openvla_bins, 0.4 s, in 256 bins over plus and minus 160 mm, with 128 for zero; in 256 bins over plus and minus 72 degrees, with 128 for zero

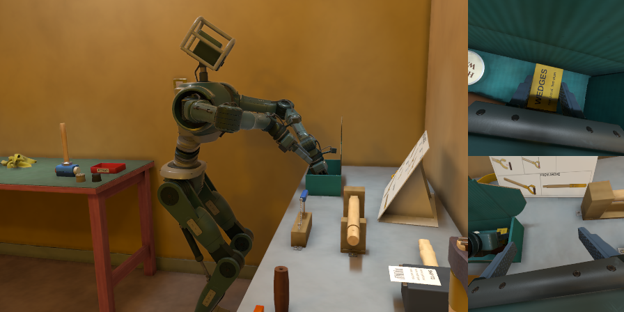R 286 5 1679, 75 66 5, -9 18 -98, 110. L 428 131 1896, 50 86 5, -24 20 -95, 46. Base. Camera 533, -3 -98 -19

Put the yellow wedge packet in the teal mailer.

128 128 128 128 128 128 255 128 129 128 128 128 128 101 128 128 128
